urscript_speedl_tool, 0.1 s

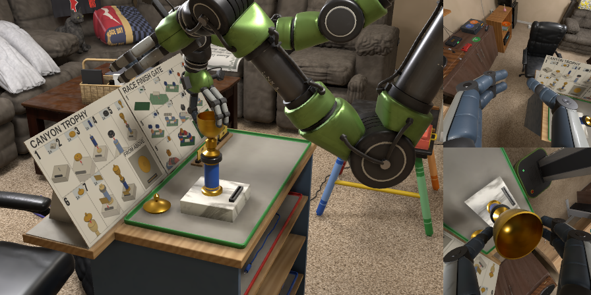R -34 567 1410, 28 90 -32, 60 -43 -68, 76, tips 0 -47 146, 12 46 147, -12 46 147. L -166 285 976, -80 57 17, 20 0 98, 32, tips 0 25 146, 12 -24 147, -12 -24 147. Base. Camera 1614, 0 41 91, 100 1 0

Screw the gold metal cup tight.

speedl(in_tool([0.000, 0.000, 0.000, -0.01, -0.02, 0.07]), a=5) # right
rq_move(117) # right
set_thumb([0.000, 0.010, 0.000]) # right
set_index([0.000, 0.000, 0.000]) # right
set_middle([0.000, -0.010, 0.000]) # right
speedl(in_tool([0.000, 0.000, 0.000, 0.00, 0.00, 0.00]), a=5) # left
rq_move(191) # left
set_thumb([0.000, 0.000, 0.000]) # left
set_index([0.000, 0.000, 0.000]) # left
set_middle([0.000, 0.000, 0.000]) # left
set_base([0.000, 0.000, 0.00])
